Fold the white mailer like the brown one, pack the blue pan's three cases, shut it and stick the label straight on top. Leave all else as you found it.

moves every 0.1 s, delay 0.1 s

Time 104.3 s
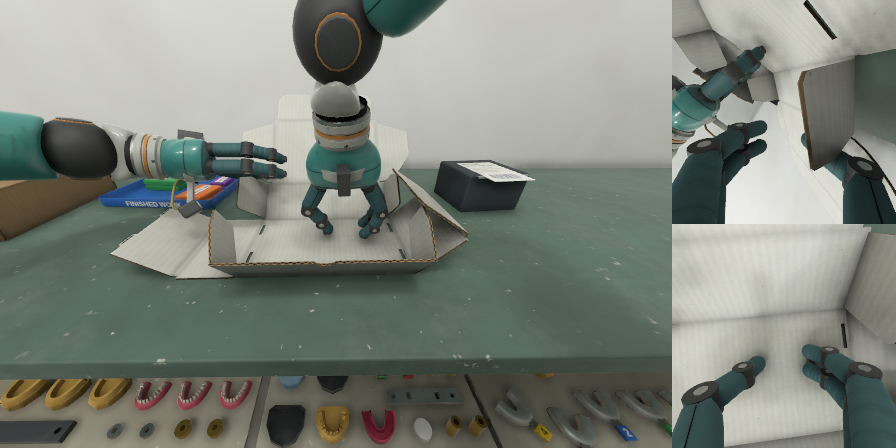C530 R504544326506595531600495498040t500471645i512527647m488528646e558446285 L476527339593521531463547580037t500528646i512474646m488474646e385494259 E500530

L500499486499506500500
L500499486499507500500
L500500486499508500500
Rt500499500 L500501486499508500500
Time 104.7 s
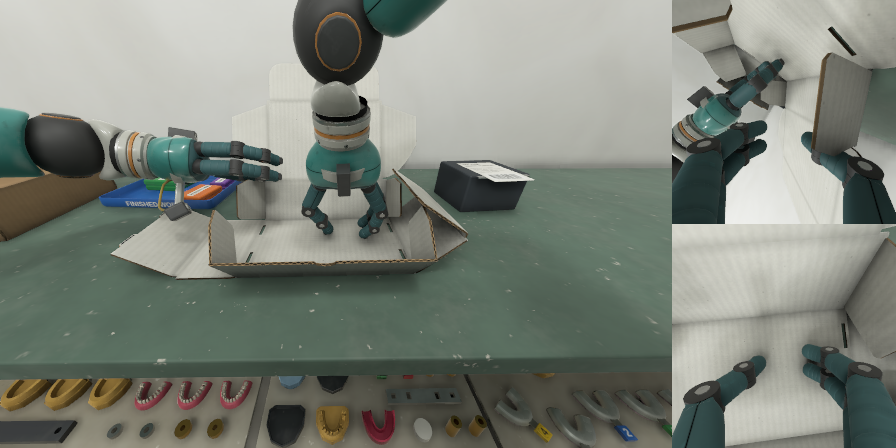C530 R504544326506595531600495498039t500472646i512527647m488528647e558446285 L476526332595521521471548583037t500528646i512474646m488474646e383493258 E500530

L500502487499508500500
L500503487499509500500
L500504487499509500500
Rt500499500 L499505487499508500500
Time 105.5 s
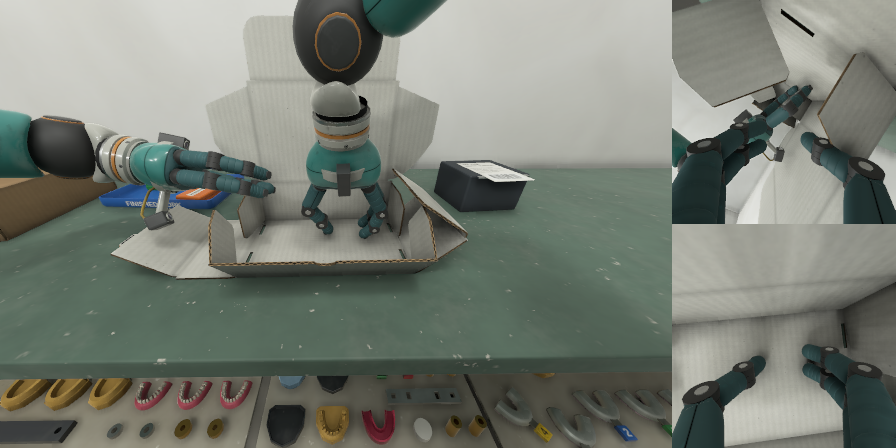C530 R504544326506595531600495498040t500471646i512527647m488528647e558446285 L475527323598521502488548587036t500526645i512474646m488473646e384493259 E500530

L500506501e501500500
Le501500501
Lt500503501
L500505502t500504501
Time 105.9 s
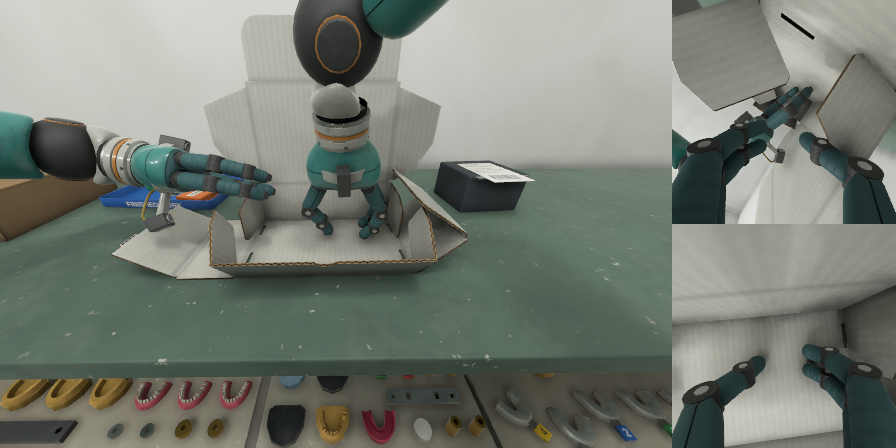C530 R504544326506595531600495498040t500471646i512527647m488528647e558446285 L475528322598522502488548587035t500525645i512474646m488473646e384492260 E500530

hold
R503506499 Lt500505501
R503490496
R502471491499500501500 L500506502t500506501
R498462481499501503500m500499499
R495468468497502504500m500493498e511471489 L500507501t500507501
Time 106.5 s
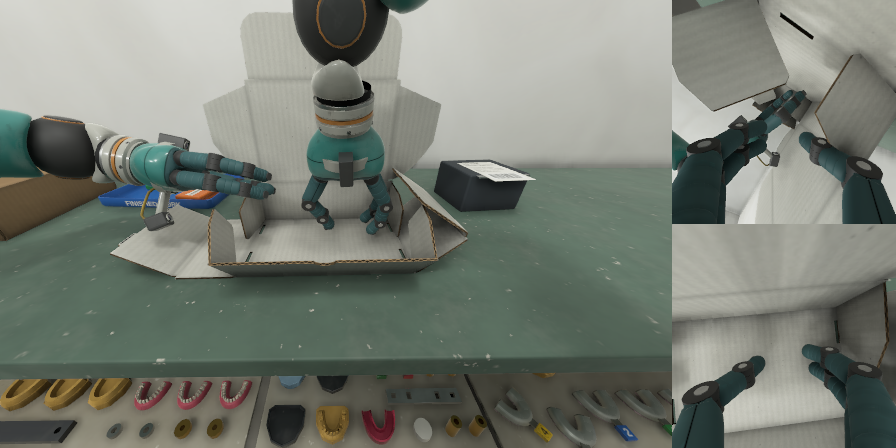C530 R505536323505595531600496498045t500471646i512527647m488537649e561438283 L475528322598522502487548587035t500525645i512474646m488473646e383492259 E500530

R494476461496502505500m500492498e509475489 Lt500507501
R492480460496502504500t500501500
R490489457496504503500m500497499
R489498455496505502500 Lt500506501
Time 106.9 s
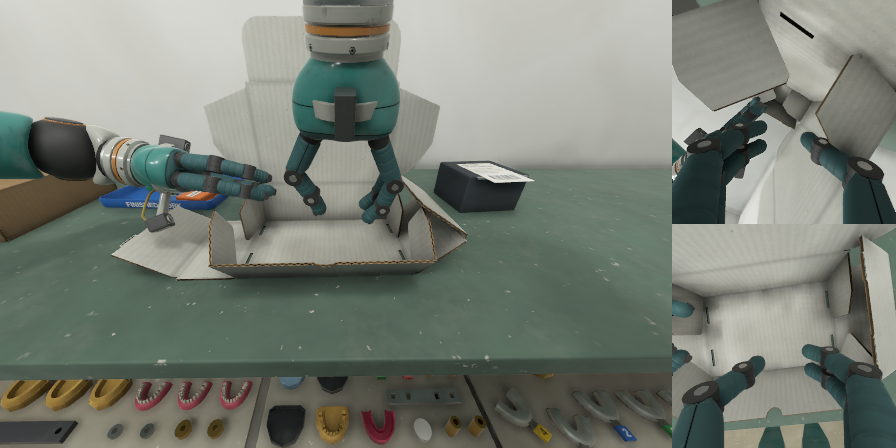C530 R502526306500596526600502494040t500471646i512527647m488529647e564429279 L475528322598522502488547587036t500527645i512474646m488473646e384492259 E500530

R488506457496505502500
R488513461496505501500 L499507502
R492527474497504501500e480510505 Lt500506501
R496538489
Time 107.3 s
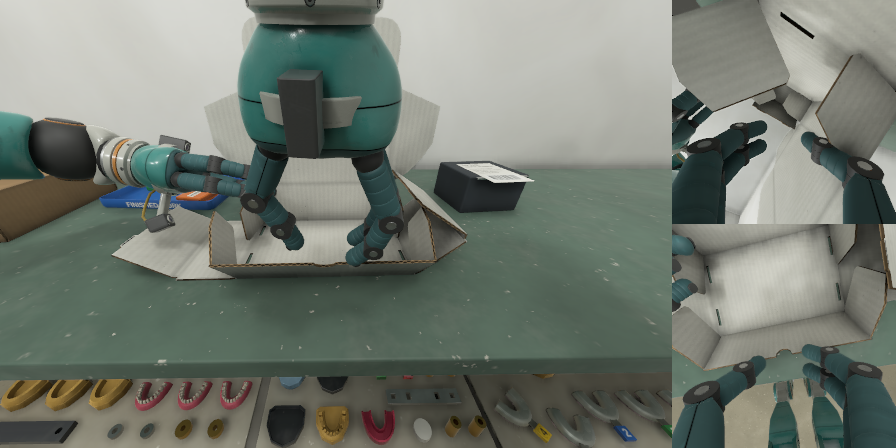C530 R497530288499598522599504487039t500471646i512527647m488528647e557430280 L475528322598522502488547587037t500528646i512474646m488473646e384492259 E500530

R499528503
R500510511
R500499513
R500496510
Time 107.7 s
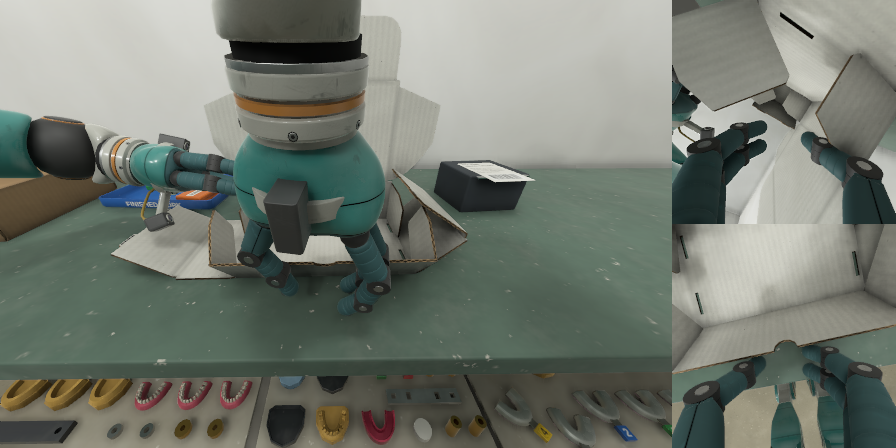C530 R496538289499598521599504486039t500472646i512527647m488528647e555435282 L475528322598522502487547587037t500527646i512474646m488473646e383492259 E500530

R500495509t500499500 Lt500506500
R499495510
R499496510
R500496510
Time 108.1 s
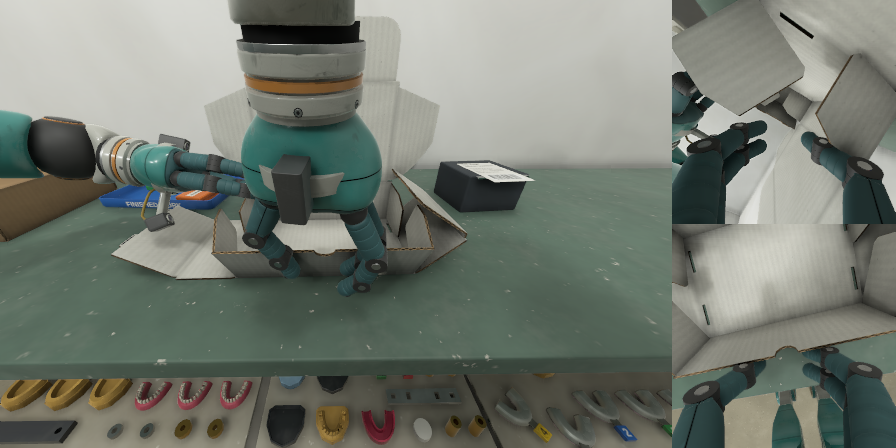C530 R496536292499598521599504486039t500471646i512527647m488528647e557434281 L475528322598522502488547587037t500527646i512474646m488473646e383492259 E500530

R500497510
R499497510
R499498510
R499498510
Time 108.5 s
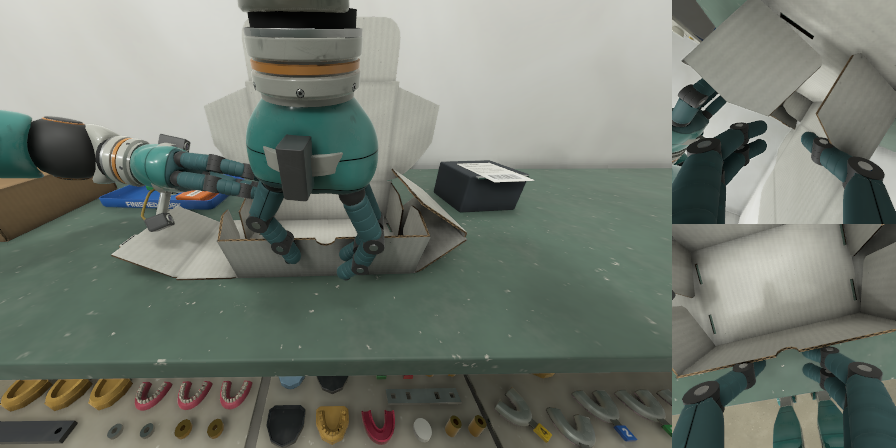C530 R496534296499598521599504486039t500471646i512527647m488528647e558434282 L475528322598522502487547587037t500528645i512474646m488473646e383492259 E500530

R500499510
R499499509
R499500506
hold
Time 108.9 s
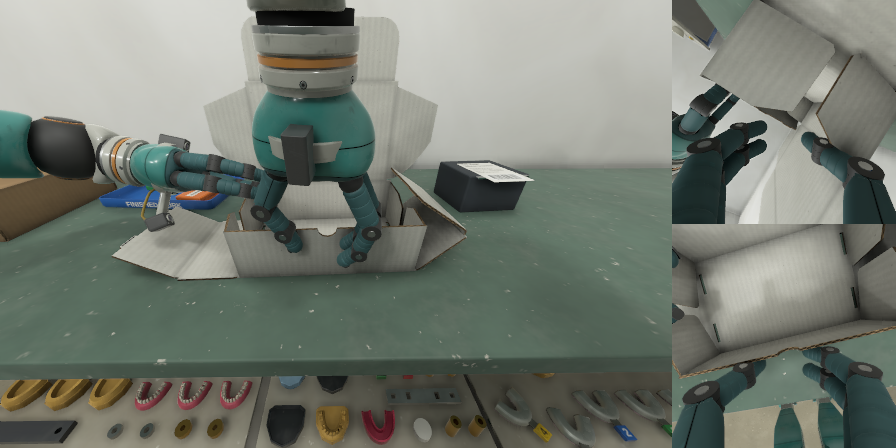C530 R496534299499598521599504486039t500472645i512528647m488528647e558435282 L475528322598522502487547587037t500528645i512474646m488473646e383492259 E500530

Rt500498500
hold
L499508502499500499500
L499510501504501500500
R499500502t500497500 L499512501508501501500
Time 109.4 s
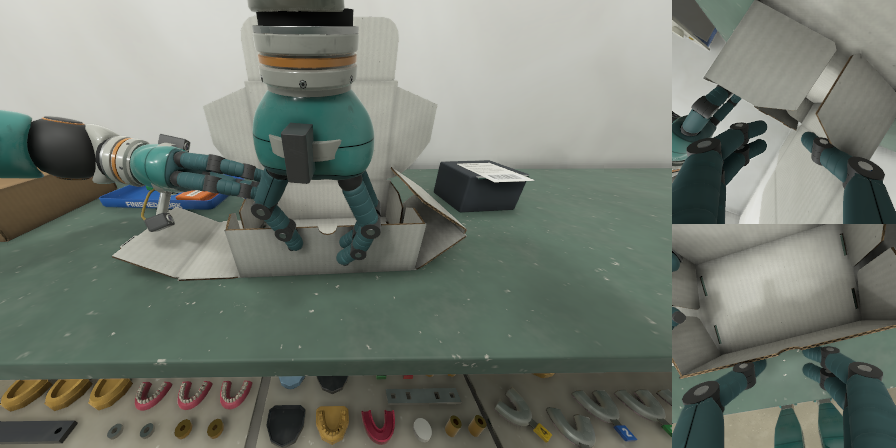C530 R496534299499598521599504486039t500472645i512528647m488528647e558435282 L475528322598522502488546588037t500528645i512474646m488473646e383493259 E500530

R499501503 L499513500511502502500
R499501503 L499513500512502502500
R499501503 L499513501512502502500
R499500503t500497501 L498513501511502501500t500503500
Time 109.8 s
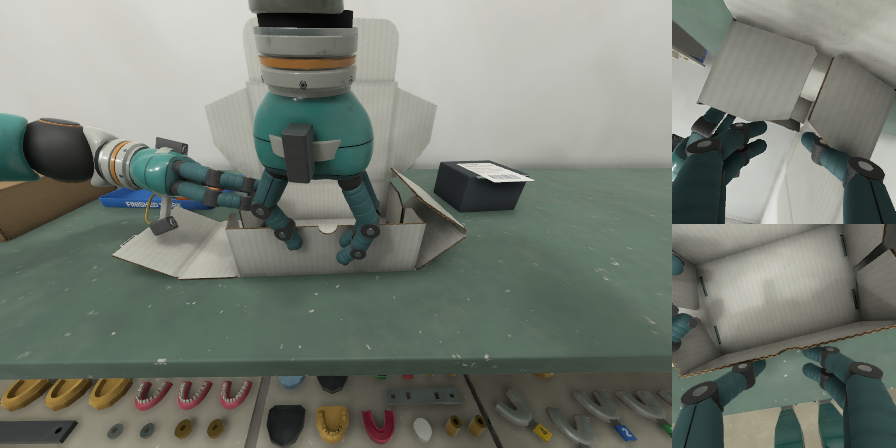C530 R496534300499598521599504486040t500471645i512528647m488528647e558435282 L475530322597525504489527596037t500528645i512474646m488473646e383494258 E500530

R499500503 L498512501507502501500t500497499i500503499m500503499
R499500503 L499511502504501500500t500490498i500507499m500507499
L499510503502501499500t500486496i500511497m500511497
R501498501t500493501i500504500m500504500 L499509502502501499500t500490497i500509498m500509498
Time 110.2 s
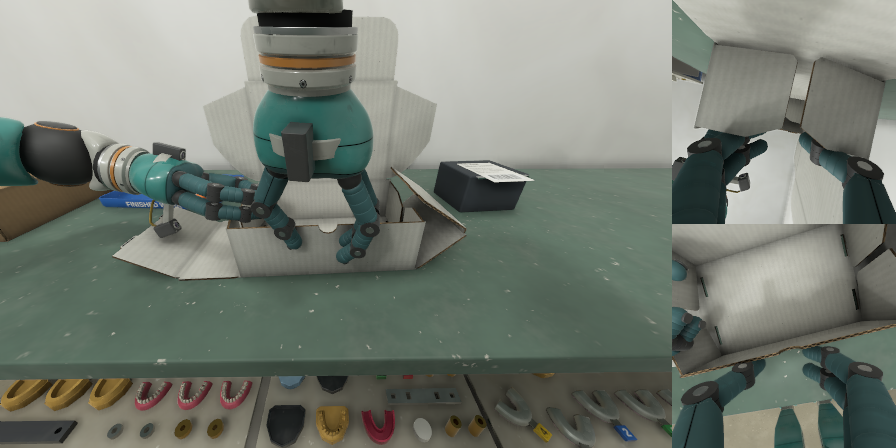C530 R496534300499598521599504486041t500470645i512528647m488528647e558435282 L475532322596526505491514599027t500521644i512477646m488477646e383495257 E500530

R512484495500499501500t500486500i500510500m500510500 Lt500497499i500505499m500504499
R524470490500497504500t500490500i500510500e536475487 L499508500t500503502i500501501m500499501
R535469497500492510500t500495499 Lt500505502i500499501m500496501
R541475510500488516500 Lt500506502i500499501m500496501
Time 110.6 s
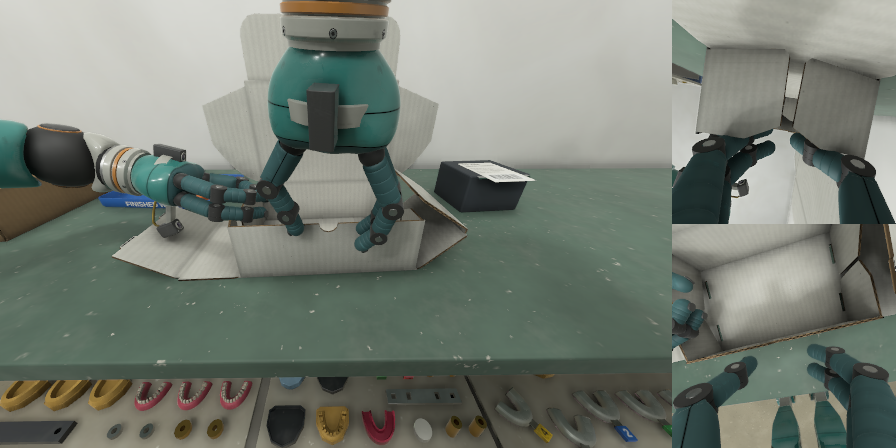C530 R502525298494597521599509490060t500459646i512536647m488536647e574428277 L475532322596526505492513599018t500517643i512480645m488483645e383495257 E500530

R544481518500485520500t500501500 Li500498500m500496501
R544483520500484521500t500501500 Lt500505501m500497501
R544489524500487521500 Lt500505502i500498501m500497501
R544496528500491520500 Lt500505502
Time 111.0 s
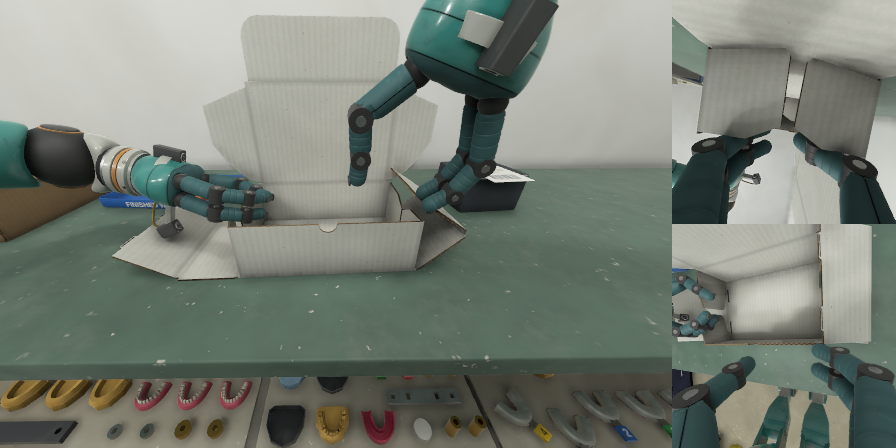C530 R520516305462591517592537510061t500460645i512538647m488538647e609437264 L475532322596526504492513599024t500519644i512478646m488479646e383495257 E500530

R543502529500493519500
R539504528500495518500 Lt500504501i500499500
R526504519500497512500
R512502510500498506500
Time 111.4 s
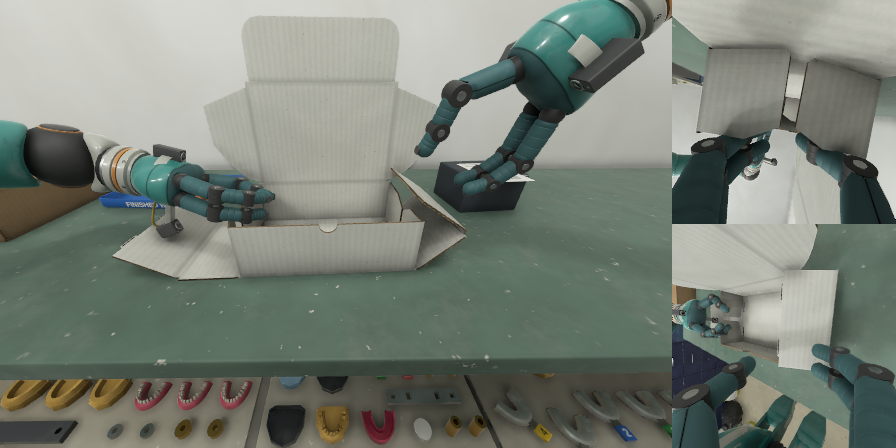C530 R537516316437577513578561517061t500460645i512538647m488538647e622451255 L475532322596526505492513599027t500521645i512477646m488477646e383495257 E500530

R502501504 Lm500499500
R500501502
R500501501500500500500
hold
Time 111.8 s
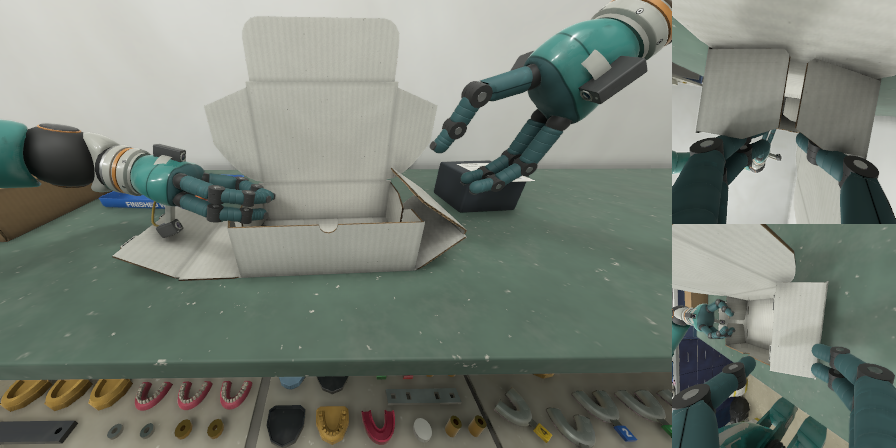C530 R539516317435575512576563518061t500460645i512538647m488538647e623452255 L475532322596526505492513599028t500522645i512476646m488476646e383495257 E500530

hold
hold
R500514506502499502500
R501528511504498505500e500519505
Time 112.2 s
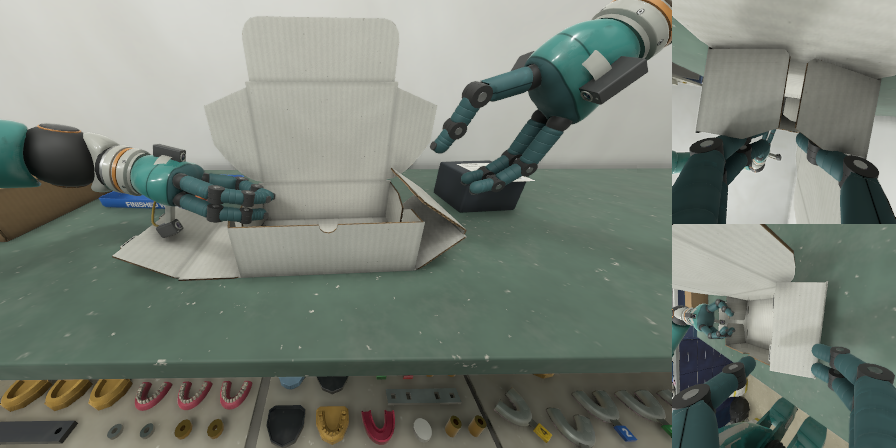C530 R539518318434574513575563520061t500460645i512538647m488538647e623454255 L475532322596526505492513599029t500522645i512476646m488476646e383495257 E500530

R501536512505498506500
R499532511505498507500
R489518506503496514500
R480502501500495518500
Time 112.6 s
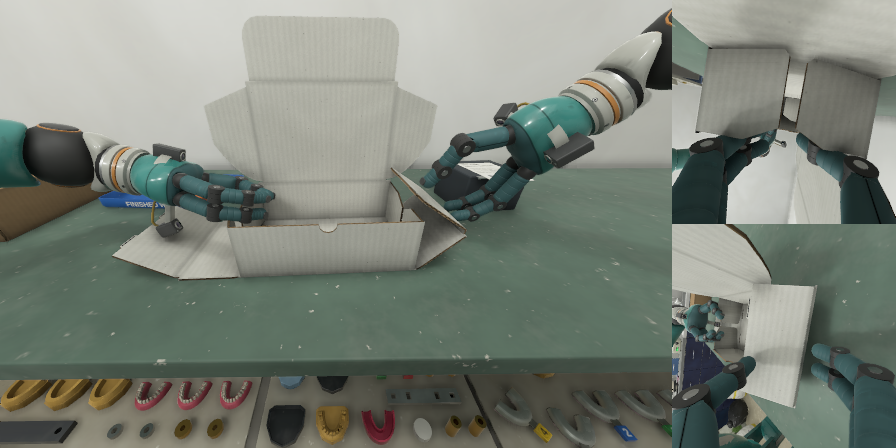C530 R537530322424563513564572527061t500460645i512538647m488538647e623467257 L475532322596526505492513599029t500522645i512476646m488476646e383495257 E500530

R476498499501499505500
R476500499504504488500
R478501499505507481500
R481503500505507480500e472450521
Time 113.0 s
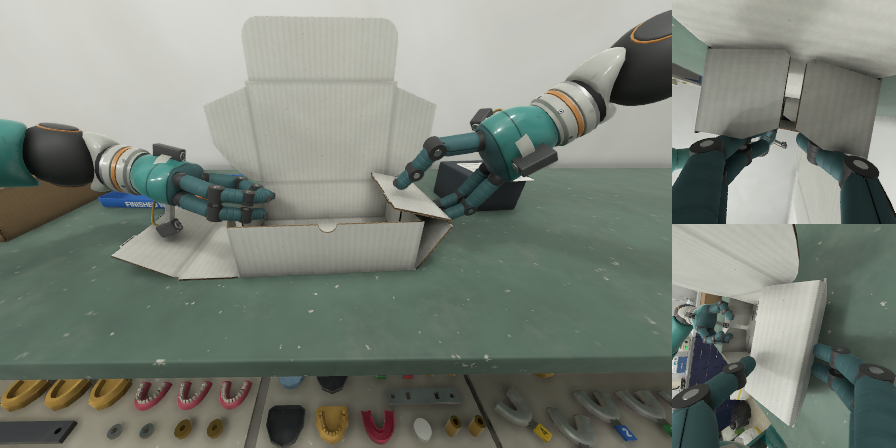C530 R527530321430569519571565527061t500460645i512539647m488538647e618460262 L475532322596526505492513599029t500522645i512476646m488476646e383495257 E500530

R485504500504507480500e462446523
R489504501504508480500i500499500e454443521
R493505501504508480500e454456518
R494504502504508479500t500505500m500495500e461474515
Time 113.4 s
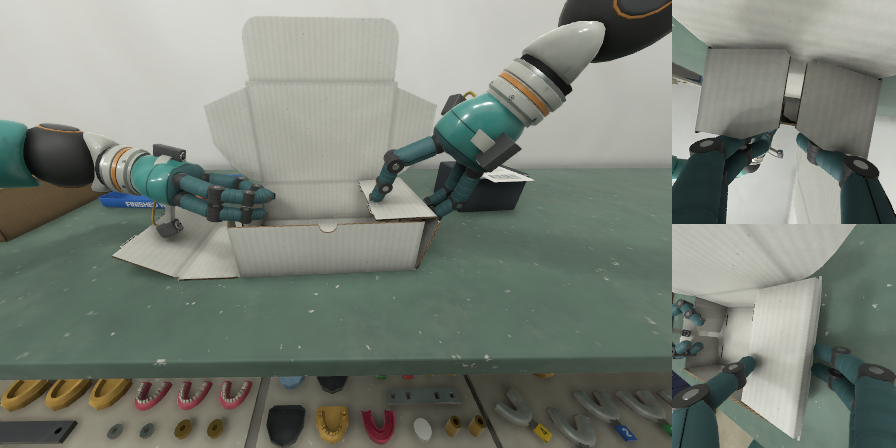C530 R523532321454584530589540523061t500460645i512539647m488538647e601439271 L475532322596526505492513599029t500522645i512476646m488476646e383495257 E500530

R494506503505510478500i500499500
R494507504506509481500t500505500i500500501m500495500
R497510504506507486500t500505500i500501500m500501500
R501513503505505491500t500506499i500495499m500496499
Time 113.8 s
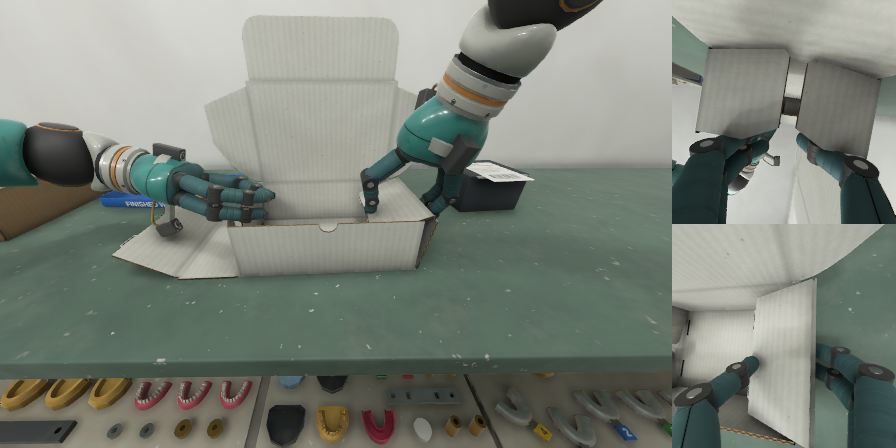C530 R522535322482590540598513514055t500465645i512539647m488535647e586436277 L475532322596526505492513599029t500522645i512476646m488476646e383495257 E500530

R504514502504503495500i500495499
R507514502504502497500
R507512503504503497500m500498500 L500507501
R506508502504503497500t500506499i500497500m500497500 L500506501
